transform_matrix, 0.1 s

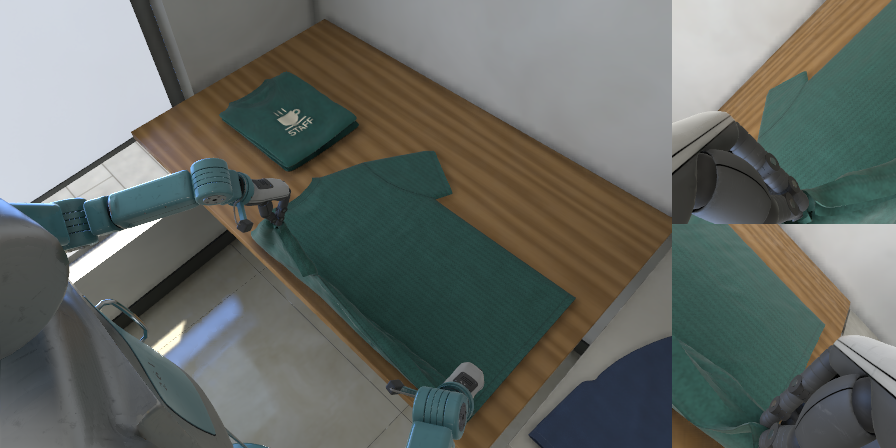R 488 -272 889, 0 0 -100, 100 5 0, 0, tips 14 35 125, 22 48 125, 4 50 126. L 482 219 996, 0 0 -100, -100 2 0, 0, tips 12 -43 124, 21 -43 123, 3 -50 126. Base. Camera 139 -389 1888, 38 46 -80, 72 -69 -6
right matrix: -0.047 0.999 0.000 0.488 0.999 0.047 0.000 -0.272 0.000 0.000 -1.000 0.889; gripper: 0.000; thumb: 0.014 0.035 0.125; index: 0.022 0.048 0.125; middle: 0.004 0.050 0.126
left matrix: -0.017 -1.000 0.001 0.482 -1.000 0.017 0.002 0.219 -0.002 -0.001 -1.000 0.996; gripper: 0.000; thumb: 0.012 -0.043 0.124; index: 0.021 -0.043 0.123; middle: 0.003 -0.050 0.126
base: 0.000 0.000 0.000

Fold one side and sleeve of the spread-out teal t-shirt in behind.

right matrix: -0.004 1.000 0.000 0.493 1.000 0.004 0.000 -0.272 0.000 0.000 -1.000 0.889; thumb: 0.021 0.079 0.100; index: 0.017 0.020 0.108; middle: 0.006 0.034 0.116
left matrix: -0.008 -1.000 0.001 0.498 -1.000 0.008 0.002 0.219 -0.002 -0.001 -1.000 0.997; thumb: 0.021 -0.082 0.100; index: 0.017 -0.020 0.108; middle: 0.005 -0.034 0.117
